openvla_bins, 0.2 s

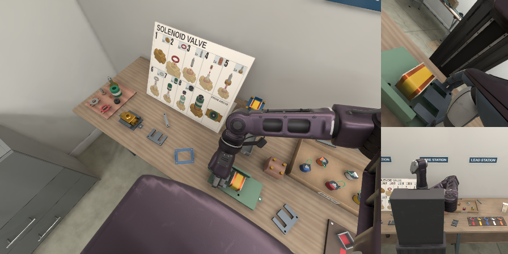R 101 155 484, 0 49 87, -42 79 -45, 66, tips 12 1 105, 20 80 105, 6 79 105, -9 36 47, -18 35 42. Base. Camera 1235, 0 -49 -87

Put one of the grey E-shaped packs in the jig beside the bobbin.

129 129 132 124 136 132 163 128 128 128 128 128 128 128 128 128 128 128 128 128 128 128 128 128 128
